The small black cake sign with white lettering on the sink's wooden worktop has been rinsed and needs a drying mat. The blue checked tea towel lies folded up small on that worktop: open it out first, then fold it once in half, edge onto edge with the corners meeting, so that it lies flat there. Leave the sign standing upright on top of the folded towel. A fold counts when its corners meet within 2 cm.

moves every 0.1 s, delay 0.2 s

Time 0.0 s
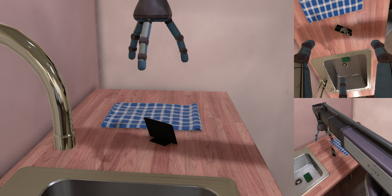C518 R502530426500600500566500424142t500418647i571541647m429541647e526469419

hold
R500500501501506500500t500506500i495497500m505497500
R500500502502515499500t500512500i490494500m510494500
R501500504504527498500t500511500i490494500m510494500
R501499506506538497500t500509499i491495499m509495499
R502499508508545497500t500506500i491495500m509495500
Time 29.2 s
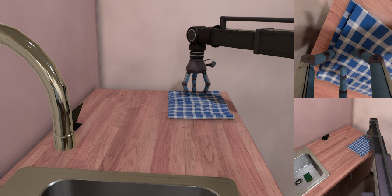C518 R552589550500600500492500400049t500468646i528516646m472516646e566527529

hold
Rt500504500i496498500m504498500
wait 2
Rt500504500i496497500m504498500
Ri496497500m504498500
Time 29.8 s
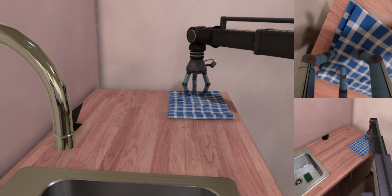C518 R552589550500600501492501400042t500471646i525515646m475515646e566527529

Rt500504500m504498500
Ri496497500m504497500
Rt500504501i496497500m504497500
Ri496497500m504497500
Rt500504500i495497500m505497500
Rt500499500i495497500m505497500
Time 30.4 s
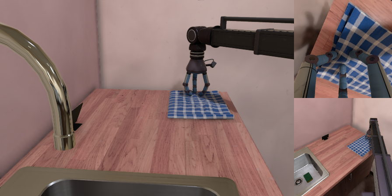C518 R552589550500600501492501400033t500475647i521513647m479512647e566527529

Ri495497500m505497500
Rt500502500i497498499m503499499
Rt500506499i493497497m507497497
Rt500510497i489494495m511495495
Ri489494495m511494495
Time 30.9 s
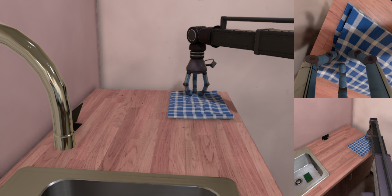C518 R552589549500600501492501400030t500475647i520511647m480510647e566527529

Rt500507498
Ri496498498m505498498
Rt500503499m503499499
Ri498499500
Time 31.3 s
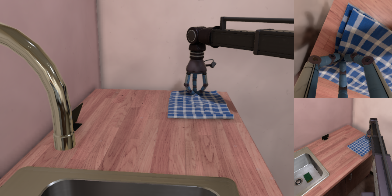C518 R552589550500600500492500400008t500484644i509505642m491505642e566527529

Rt500502500i498499500m502499500
hold
Rt500502500i498499499m503499499
Ri497498499m503498499
Rt500502500
Rm503498499
Rt500502500i497499499m504499499
Ri496499499
hold
Rt500502499m505498498
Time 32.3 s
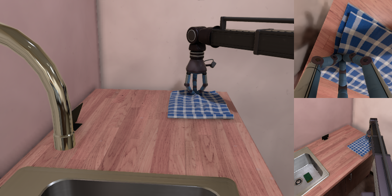C518 R552589550500600500492500400003t500489644i508503643m492503644e566527529

Ri495498498
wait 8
R500499500
R500494500e500494500
R500485500e499485500
R500477500e499478500
R500474500e499474500
R500478500e500478500
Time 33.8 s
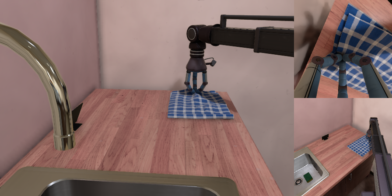C518 R552584550500600500492500400003t500489644i508503643m492503644e566523529

R500487500
hold
hold
hold
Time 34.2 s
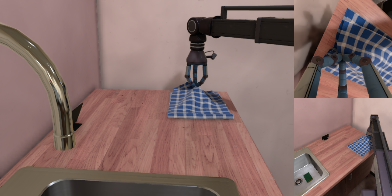C518 R552579550500600500492500400003t500489644i508503643m492503644e566518529

R500500498504500499500
R500499497508500499500
R500497494515500499500
R500495491519500499500
R499492487522500499500
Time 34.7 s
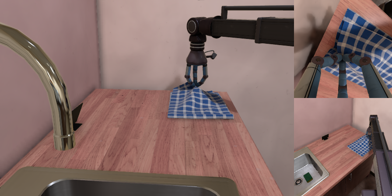C518 R552579549501599511492511401003t500489644i508503643m492503644e566518524

R498488484523500498500
R498485481523500498500
R498482479523500499500
R499480476523500499500
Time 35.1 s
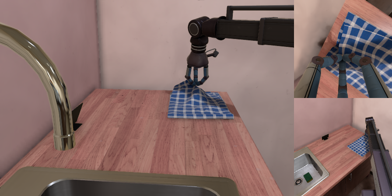C518 R552576545503594534493534406003t500489644i508503643m492503644e565518505

R498477473523500499500
R497475466522500498500
R497473460522500498500
R497472456521500498500
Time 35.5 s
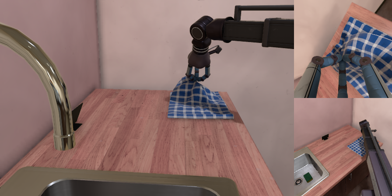C518 R551568537505582557493558419003t500489644i508503643m492503644e565518483

R497472453519500499500
R497474452517500499500
R497475451516500499500
R497477450514500499500
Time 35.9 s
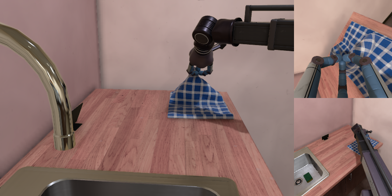C518 R550559522507566575495575434003t500489644i508503643m492503644e565518460

R496478451513500499500
R496482457510500499500
R497486465508500500500
R499492479
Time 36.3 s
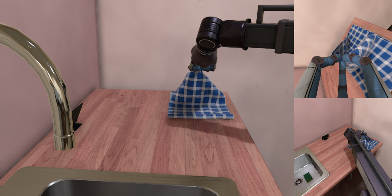C518 R548551505508553584496585447003t500489644i508503643m492503644e565518441

R500496490
R500499497
hold
hold
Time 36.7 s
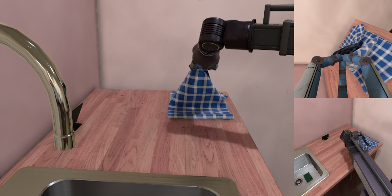C518 R548549500507550586496587450003t500489644i508503643m492503644e566518435

hold
hold
hold
hold
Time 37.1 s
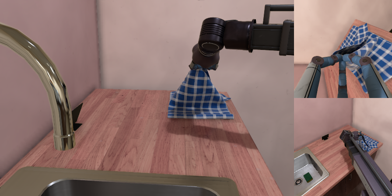C518 R548549500507550586496587450003t500489644i508503643m492503644e565518435

hold
hold
hold
hold
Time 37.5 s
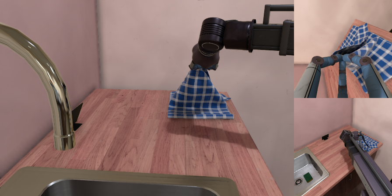C518 R548549500507550586496587450003t500489644i508503643m492503644e565518435

R499498490501500500500
R498496478502500499500
R497493463504500499500
R497491453505500499500
R496491447505499500500
R496491444504499500500
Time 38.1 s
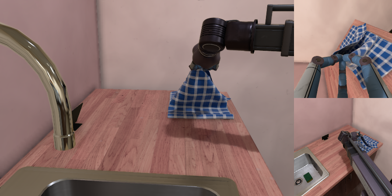C518 R547547492508547588497588453003t500489644i508503643m492503644e565518426

R496494444503500500500
R496496444502500500500
R496498444
R496499444
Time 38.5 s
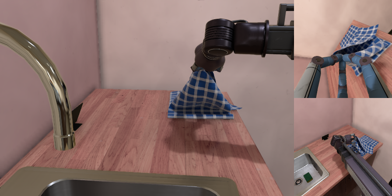C518 R545544473507543590497590457003t500489644i508503643m492503644e565518409

R496500443
R495501444
R495501444
R495501445
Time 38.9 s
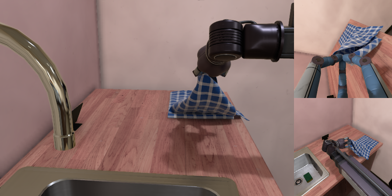C518 R544544454507543590497591458003t500489644i508503643m492503644e564518393

R496501452
R497501462
R498500477
R499500489
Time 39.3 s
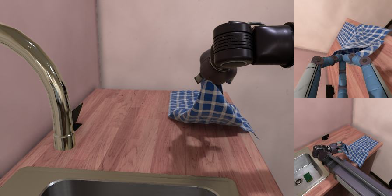C518 R542544434507543590497590457003t500489644i508503643m492503644e562518380

hold
hold
hold
hold
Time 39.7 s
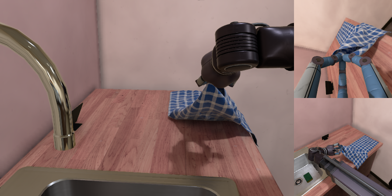C518 R542544432507543590497590458003t500489644i508503643m492503644e562518378

hold
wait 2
R500501500
R500504500e499505500
R500510500e499511499
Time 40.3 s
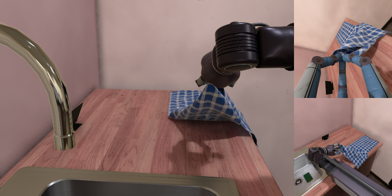C518 R541544432507543590497590457003t500489644i508503643m492503644e562518378

R500518500e499519500
R500526500e499524500
R500533500e499527501
R500534500e499528501
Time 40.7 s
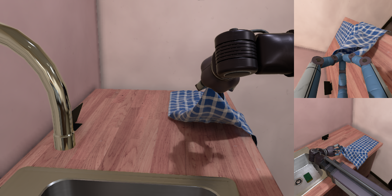C518 R542550432507543590497590457003t500489644i508503643m492503644e562523378

R500533500e499528501
R500532499e499528500
R500531499e499528500
R500531500e499528500
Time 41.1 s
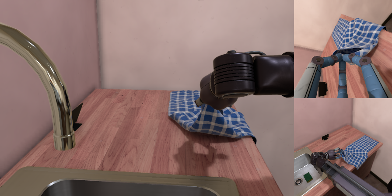C518 R541560432507544589497590456003t500489644i508503643m492503644e562533378

R500530500e499528500
R500531500e499528500
R500531500e499528500
R500528500e499528499
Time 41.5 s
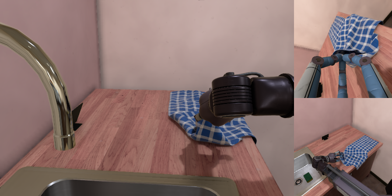C518 R542571432507544590497590456003t500489644i508503643m492503644e562543378

R500521500e499525499
R500513500e499516499
hold
hold
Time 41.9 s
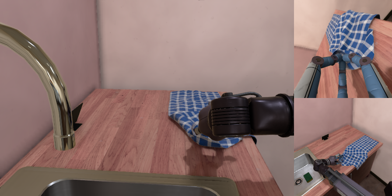C518 R542577432507543590497590457003t500489644i508503643m492503644e562551378

hold
R497499495
R494500489
R490500482
R488500477
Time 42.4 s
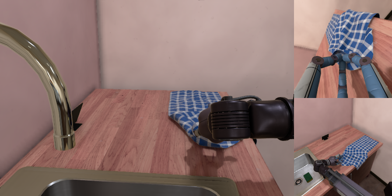C518 R541578430507542590497591458003t500489644i508503643m492503644e561552376

R487500474
R487499473500501500500
R487499473
R487499474
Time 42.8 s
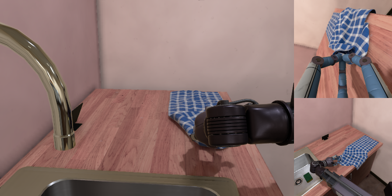C518 R537578423507542590497591458003t500489644i508503643m492503644e557552370

R488500477500500500500
R490500482
R494500488
hold
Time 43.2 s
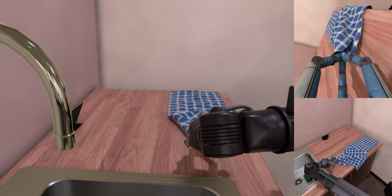C518 R533577415508542590497591458003t500489644i508503643m492503644e552552363

hold
hold
hold
hold
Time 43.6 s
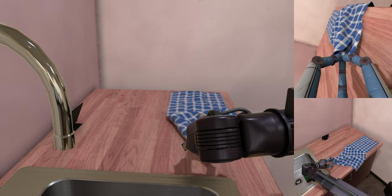C518 R532577413508542590497591458003t500489644i508503643m492503644e551552362

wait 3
Rt500499500i499501499m503500499
Rt500489502i509507502m492506502
Rt500479503i520513503m481513503
Rt500478502i522513503m478514502
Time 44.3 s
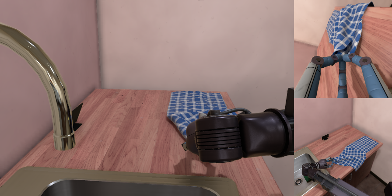C518 R532578413508542590497591458006t500486644i509504644m491504644e551552362

hold
hold
Rt500498500i503502500
hold
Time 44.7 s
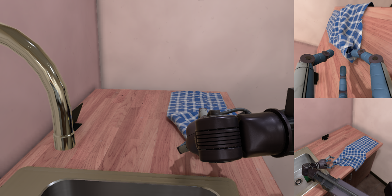C518 R532578413508542590497591458054t500464646i530517647m470518646e551552362

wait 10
R500496500e500497500
R500491500e500491500
R500483500e500484500
R500476500e500478500
R500470500e500473499
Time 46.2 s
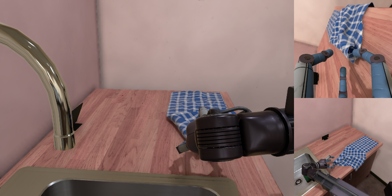C518 R532576413508542590497591458055t500464646i531518647m469518646e551549362

R500464500e499472498
R500465500e499472498
R500467500e500472499
R500468500e500472500
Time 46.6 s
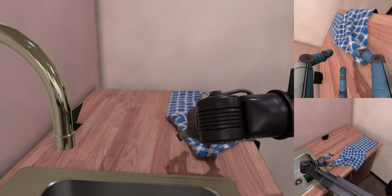C518 R532564413508541591497591460055t500464646i531518647m469518646e551539362

R500468500e500472500
R500469500e500472500
R500469500e500472500
R500468500e500472500
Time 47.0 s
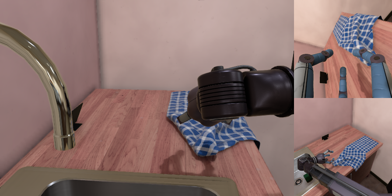C518 R532556413508540591497591460055t500464646i531518647m469518646e551529361

R500468500e500472500
R500469500e500472500
R500469500e500472500
R500469500e500472500
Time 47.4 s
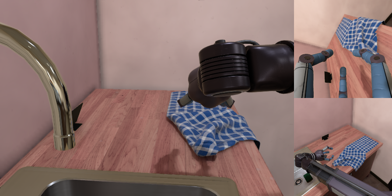C518 R532546413508540591497591460055t500464646i531518647m469518646e551519361

R500471500e500472501
R500476500e500473501
R500484500e500481501
hold
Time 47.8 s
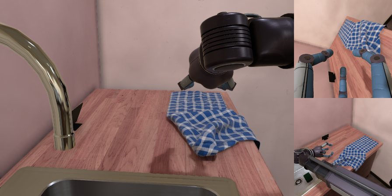C518 R532535413508541591497591459055t500464646i531518647m469518646e551510362

hold
hold
R504507504496501502500t500501500i499499500
R509516509492502505500t500502500i497498499m502498500
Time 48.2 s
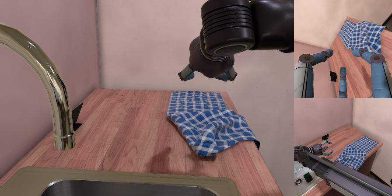C518 R532533413508542590497591458055t500464646i531518647m469518646e551507362

R516527515485504508500t500507498i491495497m508495498
R521534519481506510500t500501500i498499500m502499500
R524537521478507511500i502501501m499501501
R525537522477507511500
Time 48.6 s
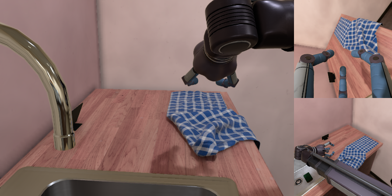C518 R536541417507555583488583446044t500469645i525514645m474515645e556507369

R525535522477508510500
R525533522477509510500
R524530522477509509500
R525528522477510509500
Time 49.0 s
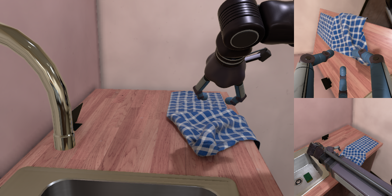C518 R545554424506576565472564428051t500466646i529517647m471517647e566507384

R525525522477510508500
R525522522477511507500
R524519523477511506500
R521515522478511505500
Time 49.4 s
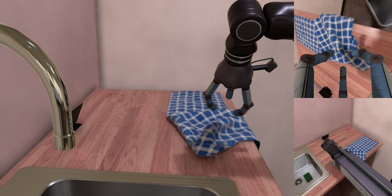C518 R554564431504592538456536418052t500466646i529517647m471517647e575507400

R514509516484508503500
hold
R502501502
hold
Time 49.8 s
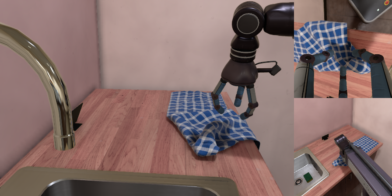C518 R559567436502598522448520417052t500466646i529517647m471517647e581507414

hold
R503501508497501501500t500502500i498499500m503498500
R507503517494503501500t500503500i496498499m505497499
R514504527489506502500t500512496i484491494m516491494
